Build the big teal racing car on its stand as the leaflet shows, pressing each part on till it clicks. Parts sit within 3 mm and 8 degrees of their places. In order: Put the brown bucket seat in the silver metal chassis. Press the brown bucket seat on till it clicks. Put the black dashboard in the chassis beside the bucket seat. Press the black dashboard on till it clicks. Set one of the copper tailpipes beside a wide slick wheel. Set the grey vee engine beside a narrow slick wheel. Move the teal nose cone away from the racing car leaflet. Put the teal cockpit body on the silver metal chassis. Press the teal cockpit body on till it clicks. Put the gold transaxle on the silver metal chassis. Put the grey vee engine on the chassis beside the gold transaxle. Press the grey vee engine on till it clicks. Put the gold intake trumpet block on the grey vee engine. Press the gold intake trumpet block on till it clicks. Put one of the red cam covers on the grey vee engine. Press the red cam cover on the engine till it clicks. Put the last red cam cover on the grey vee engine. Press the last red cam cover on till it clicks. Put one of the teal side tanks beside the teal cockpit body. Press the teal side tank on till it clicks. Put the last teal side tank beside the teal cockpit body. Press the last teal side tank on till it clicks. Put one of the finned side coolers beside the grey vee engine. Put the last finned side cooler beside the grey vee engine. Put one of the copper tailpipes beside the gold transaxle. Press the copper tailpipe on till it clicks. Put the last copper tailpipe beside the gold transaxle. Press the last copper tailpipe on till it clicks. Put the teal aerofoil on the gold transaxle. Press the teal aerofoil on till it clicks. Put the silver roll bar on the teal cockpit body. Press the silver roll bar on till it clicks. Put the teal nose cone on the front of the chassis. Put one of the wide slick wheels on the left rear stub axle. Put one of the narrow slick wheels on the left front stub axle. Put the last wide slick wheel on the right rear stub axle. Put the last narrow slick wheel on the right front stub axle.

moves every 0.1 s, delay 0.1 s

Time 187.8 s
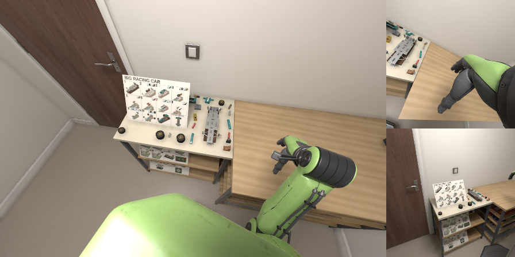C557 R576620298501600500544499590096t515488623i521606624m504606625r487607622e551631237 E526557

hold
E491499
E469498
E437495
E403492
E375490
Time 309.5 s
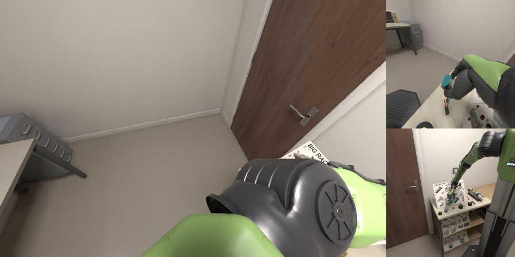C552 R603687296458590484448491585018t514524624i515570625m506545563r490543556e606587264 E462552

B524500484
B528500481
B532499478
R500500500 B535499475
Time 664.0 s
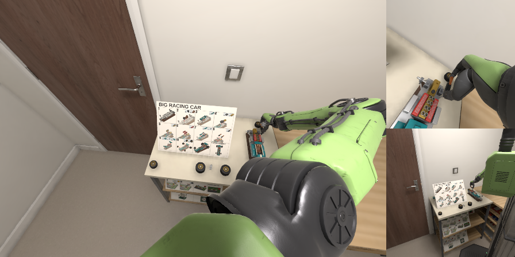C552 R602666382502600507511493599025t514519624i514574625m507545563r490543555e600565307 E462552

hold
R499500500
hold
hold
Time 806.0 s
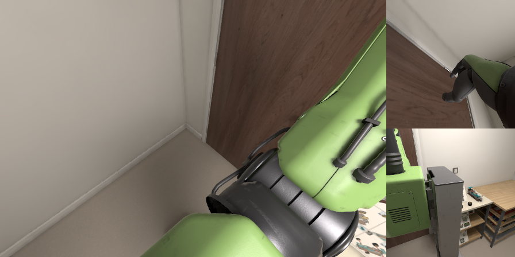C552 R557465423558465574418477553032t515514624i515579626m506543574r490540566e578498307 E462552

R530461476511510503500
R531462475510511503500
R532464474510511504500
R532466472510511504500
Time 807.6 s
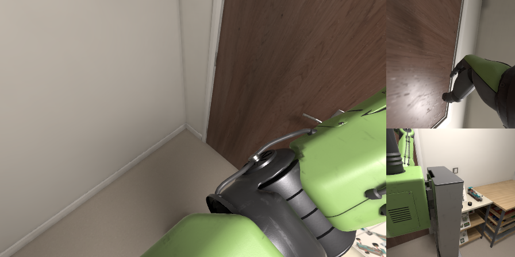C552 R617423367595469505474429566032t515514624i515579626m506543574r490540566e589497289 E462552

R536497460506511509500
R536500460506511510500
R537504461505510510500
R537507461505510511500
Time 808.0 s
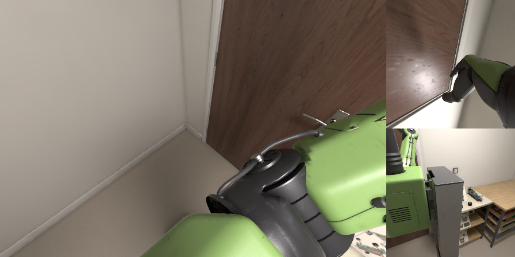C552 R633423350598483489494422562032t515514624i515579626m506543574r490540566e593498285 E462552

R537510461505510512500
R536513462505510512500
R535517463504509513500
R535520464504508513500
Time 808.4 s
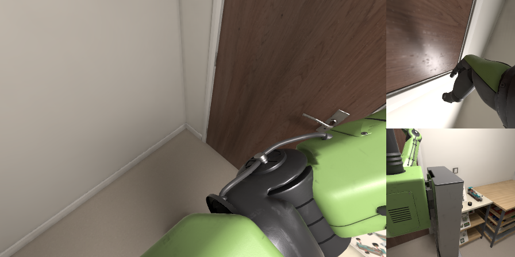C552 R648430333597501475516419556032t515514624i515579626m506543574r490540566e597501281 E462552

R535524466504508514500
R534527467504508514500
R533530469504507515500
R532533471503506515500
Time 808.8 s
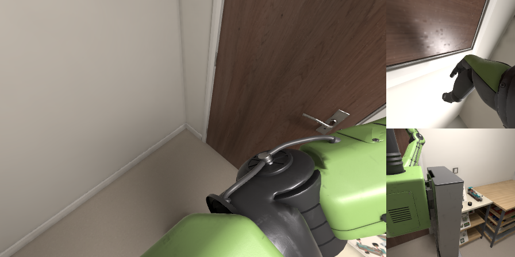C552 R662441319591522466538421549032t515514624i515579626m506543574r490540566e600506278 E462552

R531536473503506516500
R529539475503506516500
R527542479502505517500
R525545482502503517500
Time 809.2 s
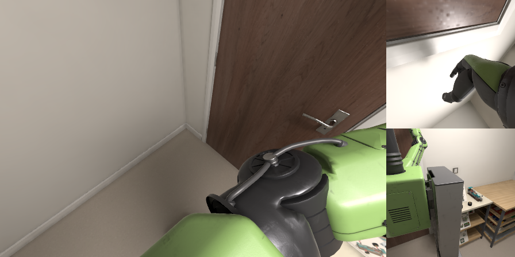C552 R675458309581544460559431543032t515514624i515579626m506543574r490540566e604511277 E462552

R523547486502502517500
R522548488502502517500
R519550490502502518500
R515549493501501517500
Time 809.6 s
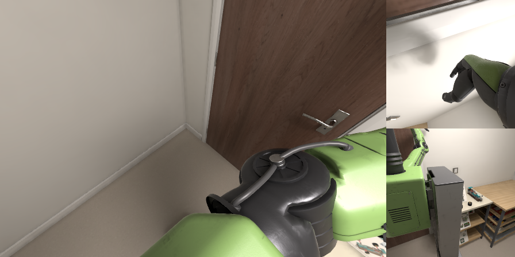C552 R683479304566563459575447539032t515514624i515579626m506543574r490540566e607518278 E462552

R508531496501500511500
R502512499
hold
hold
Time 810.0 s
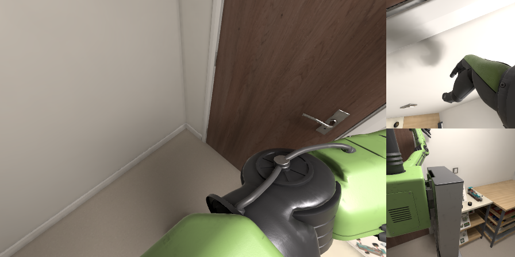C552 R685488303559570460580454539032t515514624i515579626m506543574r490540566e608521278 E462552

R499499499
hold
R501500499
hold
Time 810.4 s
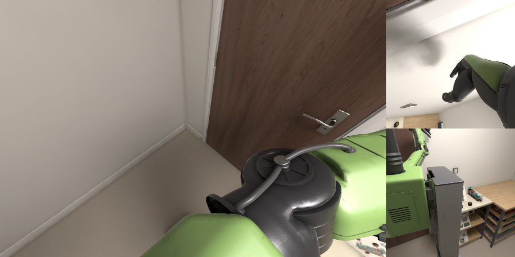C552 R686487303559570460580454539032t515514624i515579626m506543574r490540566e608521278 E462552

hold
hold
R504521500500500507500
R508543501501499515500
R509555504501498519500
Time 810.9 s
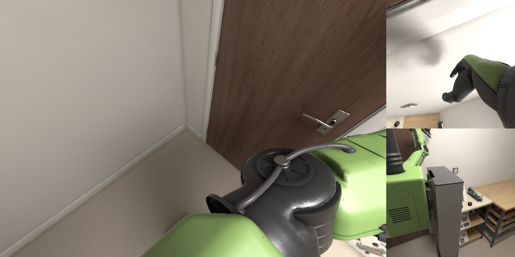C552 R687493303555573460583459539032t515514624i515579626m506543574r490540566e609524279 E462552

R506556506501498519500
R501554508501497519500
R497551508501496519500
R495544508501496516500
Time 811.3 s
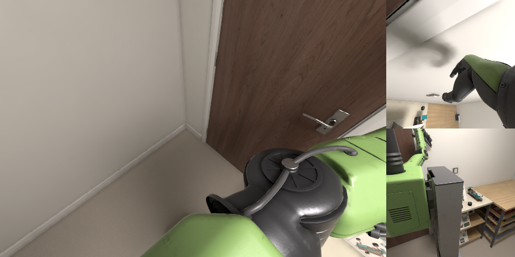C552 R688516305535586463589482542032t515514624i515579626m506543574r490540566e610531283 E462552

R495536509501497514500
R495527507501498510500
R496518505501498507500
R497509502500499504500
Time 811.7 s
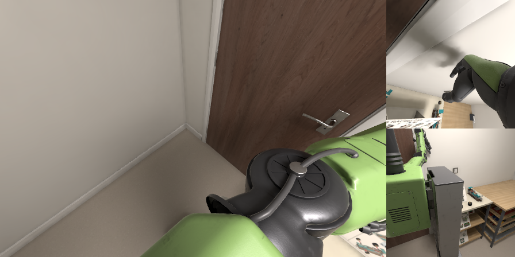C552 R685530309520592465589498545032t515514624i515579626m506543574r490540566e610535285 E462552

R498503500
hold
hold
hold
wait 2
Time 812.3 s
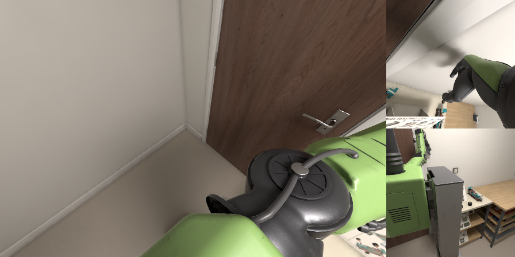C552 R685532309518592465589500546032t515514624i515579626m506543574r490540566e610535286 E462552

R499500500
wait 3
R500503500e500504500
R500508500e500509500
R499513500e500514500
R499516500e500517500
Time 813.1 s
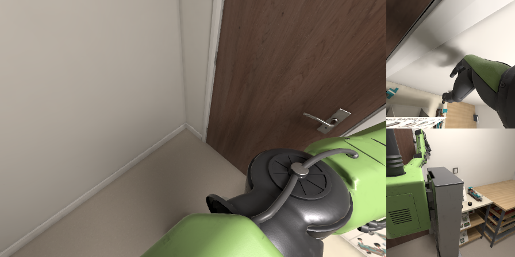C552 R685532309518592465589500546032t515514624i515579626m506543574r490540566e610535286 E462552

R499520500e500520500
R500524500e500523500
R500527500e500525500
R499529500e500524500
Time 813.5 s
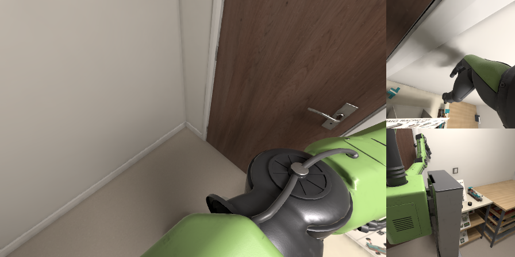C552 R685532310518592465589500546032t515514624i515579626m506543574r490540566e610535286 E462552

R499527499e500524500
R498526499e500524500
R498524499e500524500
R498523499e500524500
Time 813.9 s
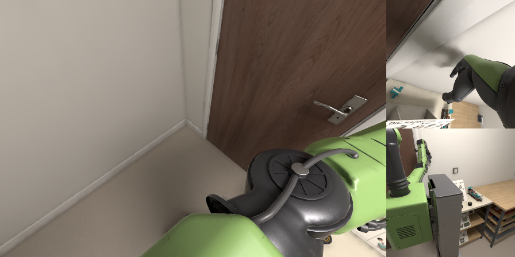C552 R685533309517592465589501546032t515514624i515579626m506543574r490540566e610535286 E462552

R499523500e500524500
R499526500e500524500
R499526499e500524500
R499524499e500524500
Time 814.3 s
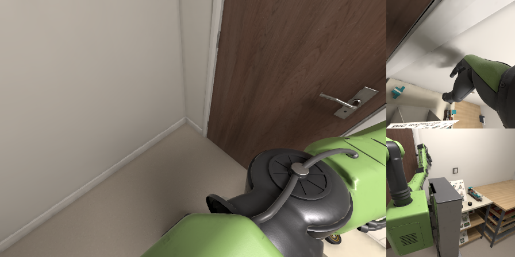C552 R685533310517592465589501546032t515514624i515579626m506543574r490540566e610535286 E462552

R498523499e500524500
R498523499e500524500
R499524499e500524500
R499525500e500524500
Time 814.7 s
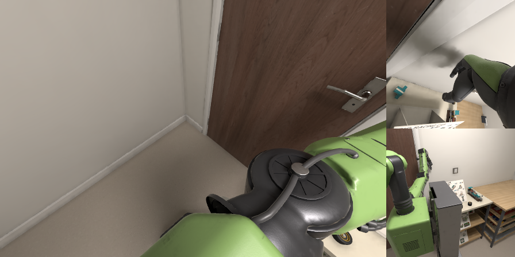C552 R685533309517592465589501546032t515514624i515579626m506543574r490540566e610535286 E462552

R499526500e500524500
R499525500e500524500
R499525499e500524500
R498524499e500524500
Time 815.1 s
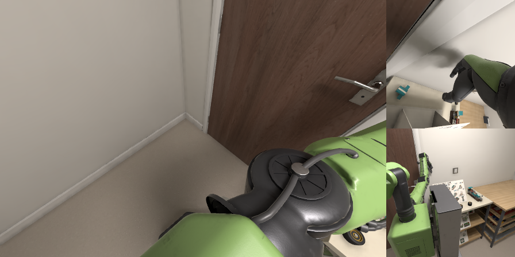C552 R685533310517592465589501546032t515514624i515579626m506543574r490540566e610535286 E462552

R498525499e500524500
R499524499e500524500
R499524499e500524500
R499523500e500523500
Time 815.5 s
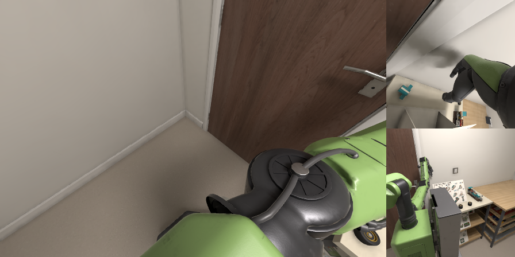C552 R685533309517592465589501546032t515514624i515579626m506543574r490540566e610535286 E462552

R498523500e500523500
R498522500e500524500
R499519499e500523499
R499514499e500517499
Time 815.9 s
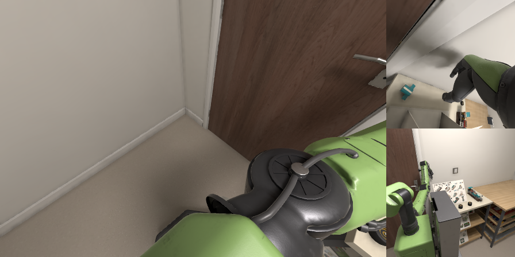C552 R685532309518592465589500546032t515514624i515579626m506543574r490540566e610535286 E462552

R500509499e500511500
R500504500
hold
hold
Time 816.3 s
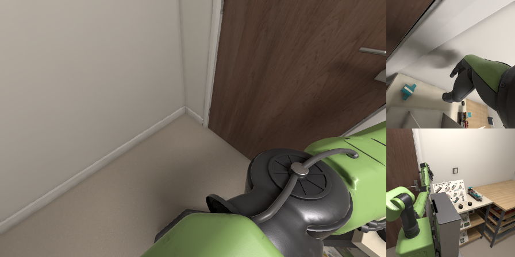C552 R685532309518592465589500546032t515514624i515579626m506543574r490540566e610535286 E462552

hold
R500501500
R500503500e500504500
R500508500e500509500
R499513500e500515500
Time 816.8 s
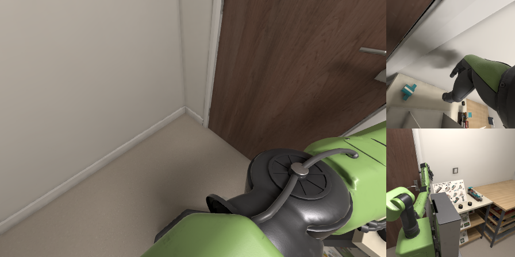C552 R685532309518592465589500546032t515514624i515579626m506543574r490540566e610535286 E462552

R499518500e500519500
R500523500e500522500
R500527499e500524500
R499530499e500525500
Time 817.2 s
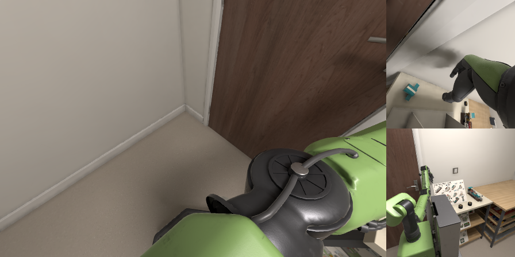C552 R685532309518592465589500546032t515514624i515579626m506543574r490540566e610535286 E462552

R499528500e500524500
R499525500e500524500
R499523500e500524500
R498524499e500524500
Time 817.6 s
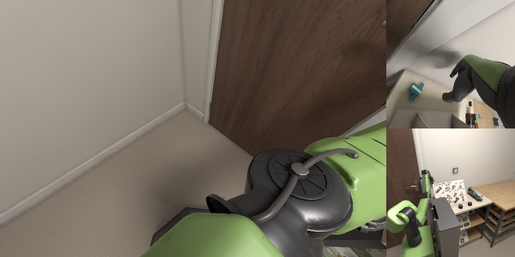C552 R685533310517592465589501546032t515514624i515579626m506543574r490540566e610535286 E462552

R499525499e500524500
R499525499e500524500
R499524499e500524500
R498525499e500524500
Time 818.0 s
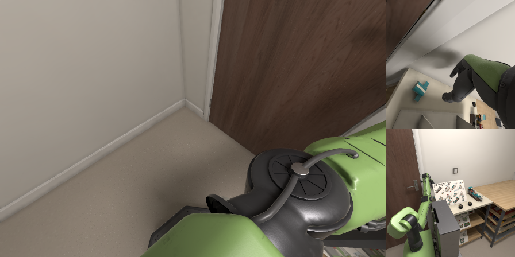C552 R685533309517592465589501546032t515514624i515579626m506543574r490540566e610535286 E462552

R499524500e500524500
R499525500e500524500
R499524500e500524500
R498525499e500524500
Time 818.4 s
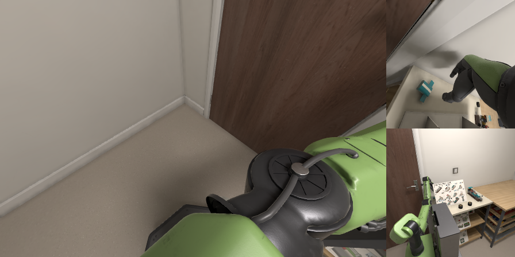C552 R685533310517592465589501546032t515514624i515579626m506543574r490540566e610535286 E462552

R498524499e500524500
R499524499e500524500
R499523499e500523500
R499519500e500523500
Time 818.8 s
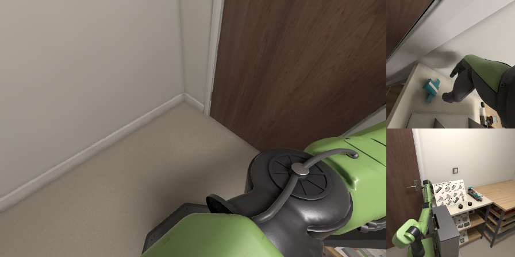C552 R685533309517592465589501546032t515514624i515579626m506543574r490540566e610535286 E462552

R499513500e500518500
R499507500e500509500
hold
hold
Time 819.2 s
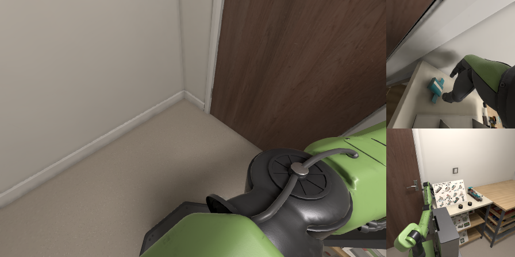C552 R685532309518592465589500546032t515514624i515579626m506543574r490540566e610535286 E462552

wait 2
R500502500
R500508500e500509500
R500517500e500518500
R500524500e500524500
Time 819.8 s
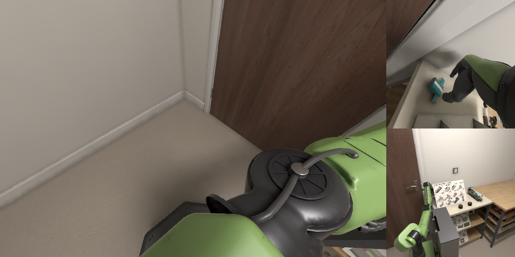C552 R685532310518592465589500546032t515514624i515579626m506543574r490540566e610536286 E462552

R500526499e500524500
R499524499e500524500
R499518499e500521500
R499510500e500512500
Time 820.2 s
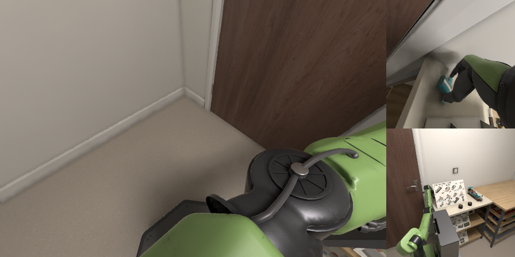C552 R685532309518592465589500546032t515514624i515579626m506543574r490540566e610536286 E462552

hold
R500499500
hold
hold
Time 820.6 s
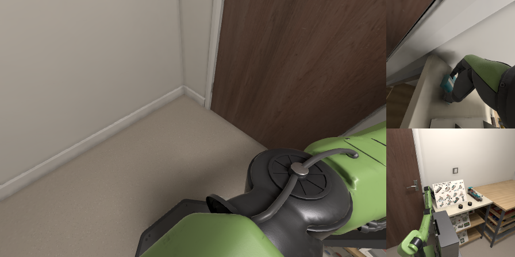C552 R685532309518592465589500546032t515514624i515579626m506543574r490540566e610535286 E462552

Rt500502501i500497500
Rt500505501i500495500
Rt500505500i500495500
Rt500505500i500494500
Rt500505500i500494500
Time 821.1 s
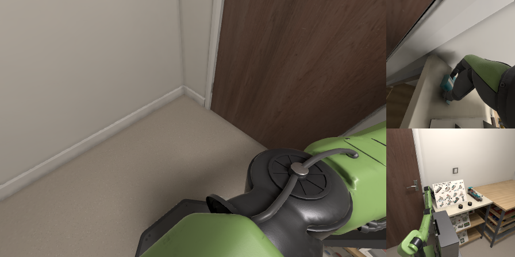C552 R685532309518592465589500546025t515519625i515574626m506543574r490540566e610535286 E462552

Rt500504500i500494500
Rt500505500i500494500
Rt500505499i500494499
Rt502522494i503479493m500500498r500500498
Rt504536486i506465484m500500497r500500497
Rt505543481i507460480m500500497
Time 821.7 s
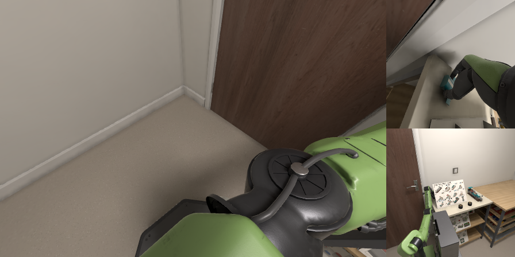C552 R685532309518592465589500546018t515523624i515569625m506543573r490540565e610535286 E462552

Rm500500497r500500497
Ri508460480m500500497r500500497
Rm500500497
Rm500500497r500500497
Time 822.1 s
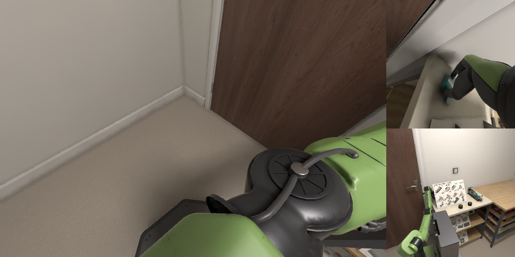C552 R685532309518592465589500546017t515524624i515569625m506544569r490540561e610535286 E462552

hold
R500498500t504540482m500500497r500501497
R500495500e500495500
R500490500i508458479m500500497r500501498e500491500
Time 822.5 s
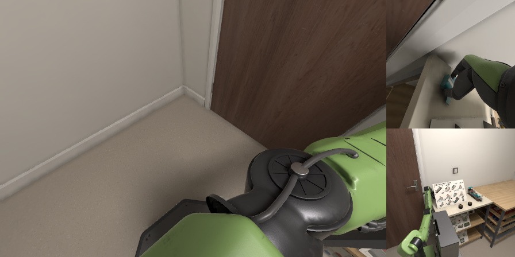C552 R685532309518592465589500546017t515525624i514569625m506544566r490541558e610535286 E462552

R500485500e500486500
R500481500e500482500
R500477500m500501499r500501499e500480500
R500474500e500478500
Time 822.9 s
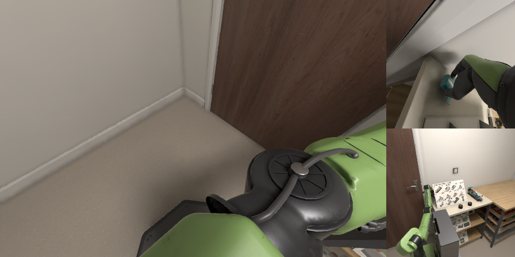C552 R685532309518592465589500546017t515525624i515569625m506544564r490541557e610534286 E462552

R500470500e500476499
R500472500e500477499
R501474500e500477500
R501476500e500478500
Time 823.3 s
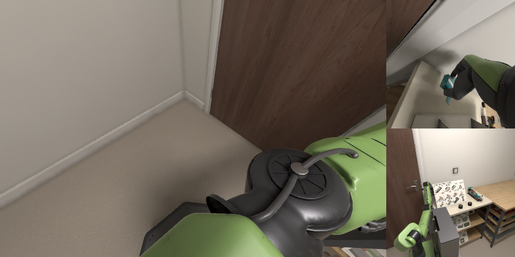C552 R685531309519592465589499546017t515525624i515569625m506545563r490542556e610534286 E462552

R501474500e500477500
R500474500e500477500
R500474500e500477500
R501475500e500477500
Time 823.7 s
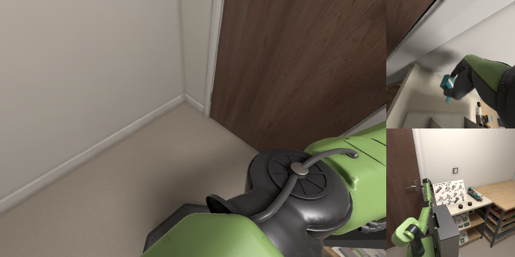C552 R685531309519592465589499546017t515525624i515569625m506545563r490542556e610533286 E462552

R501475501e500477500
R501475501e500478500
R501475501e500477500
R501475500e500478500
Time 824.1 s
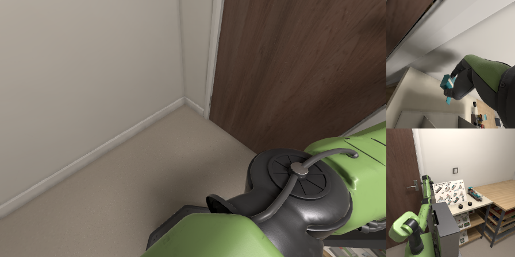C552 R685531309519592465589499546017t515525624i515569625m506545563r490542556e610534286 E462552

R500475500e500478500
R500475500e500478500
R501474500e500477500
R501475500e500477500
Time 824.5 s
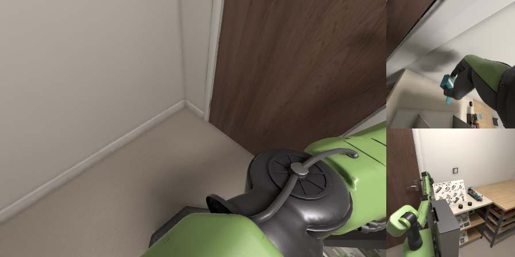C552 R685531309519592465589499546017t515525624i515569625m506545563r490542556e610534286 E462552

R501475500e500477500
R500476500e500478500
R500475500e500478500
R500474500e500477500
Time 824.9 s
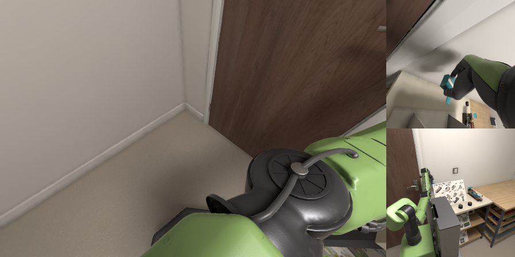C552 R685531309519592465589499546017t515525624i515569625m506545563r490542556e610534286 E462552

R501474500e500477500
R501476500e500477500
R501479500e500478500
R500483501e500480501
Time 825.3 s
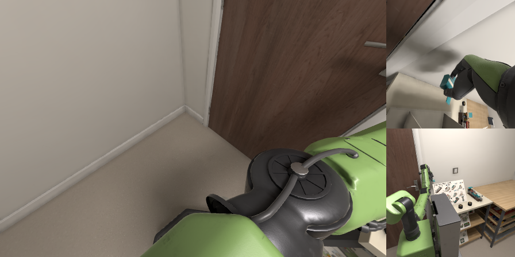C552 R685531309519592465589499546017t515525624i515569625m506545563r490542556e610534286 E462552

R500487501e500486500
R500492500e500493500
hold
hold
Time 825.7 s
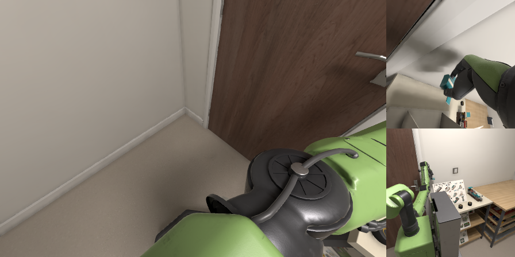C552 R685532309518592465589500546017t515525624i515569625m506545563r490542556e610535286 E462552

hold
R499499500
hold
B500500499
B497500493
B492500482
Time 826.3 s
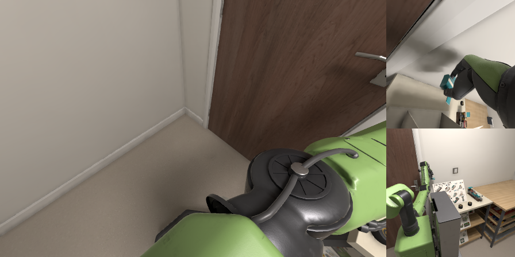C552 R685532309518592465589500546017t515525624i515569625m506545563r490542556e610535285 E462552

B485500470
R502500496 B479501458
R501500496 B475501447
R501499496501500500500 B471502438
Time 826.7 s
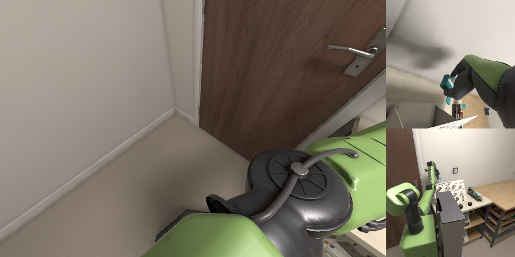C552 R685532309518592465589500546017t515525624i515569625m506545563r490542556e610535285 E462552

R500499498 B467502431
B464502425
R500500498 B462503421
B461503418
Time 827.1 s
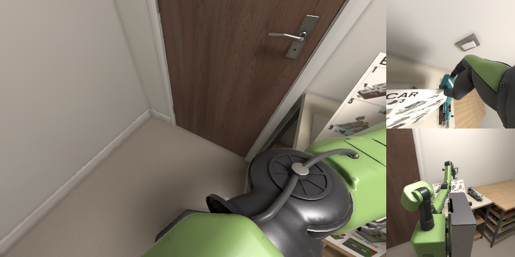C552 R685532309518592465589500546017t515525624i515569625m506545563r490542556e610535285 E462552

B461503419
B462503422
B463503425
B466502431
